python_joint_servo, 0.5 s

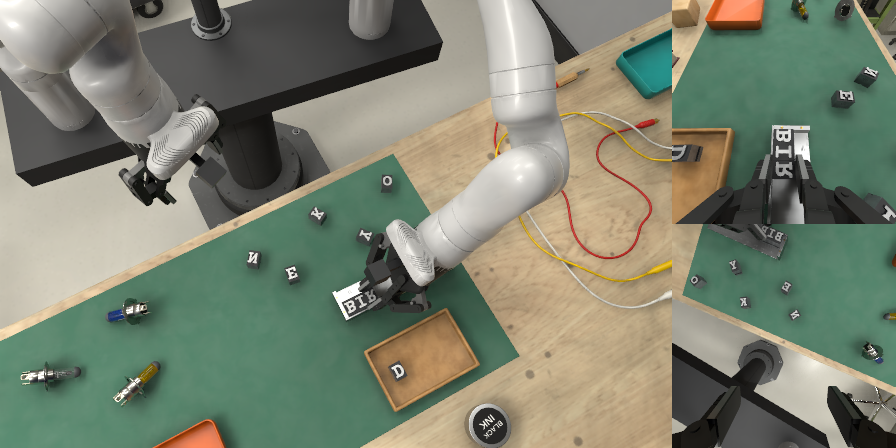R joints 18 18 -14 84 0 75 0, 448 -101 1057, 2 9 -100, 51 -86 -6, 85. L joints 1 48 -9 73 -34 56 96, 657 96 897, 6 -58 -82, -99 -11 0, 25. Camera 810 -30 1717, -32 12 -94, 35 94 0
right.servo_j([0.308, 0.308, -0.243, 1.471, 0.009, 1.304, -0.007])
right.gripper.move(0.085)
left.servo_j([0.012, 0.840, -0.162, 1.272, -0.592, 0.977, 1.668])
left.gripper.move(0.025)

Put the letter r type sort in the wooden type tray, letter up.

left.servo_j([0.013, 0.842, -0.148, 1.150, -0.564, 1.082, 1.605])
left.gripper.move(0.015)
